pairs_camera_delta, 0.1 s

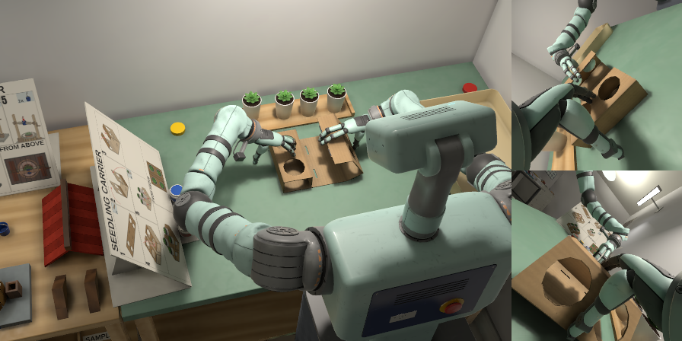R 225 -70 1665, -50 59 63, -84 -14 -52, 81, tips 12 -22 98, 17 94 102, 3 94 103. L 50 -36 1642, 9 56 82, -97 23 -5, 81, tips 13 14 102, 18 -92 103, 3 -90 104. Base. Camera 1363, 1 -59 -81

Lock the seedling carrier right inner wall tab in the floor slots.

R: position x=-5 y=+3 z=+2 rotation rx=-0.3 ry=-0.8 rz=+0.4 thumb thumb_x=+1 thumb_y=+16 thumb_z=+6 index index_x=+0 index_y=-1 index_z=+0 middle middle_x=+0 middle_y=+0 middle_z=+0 | L: position x=-2 y=+4 z=+6 rotation rx=-0.7 ry=-1.0 rz=+0.7 thumb thumb_x=+0 thumb_y=+0 thumb_z=+0 middle middle_x=+1 middle_y=+3 middle_z=+2 | base forward=+0 left=+0 turn_left=+0.0
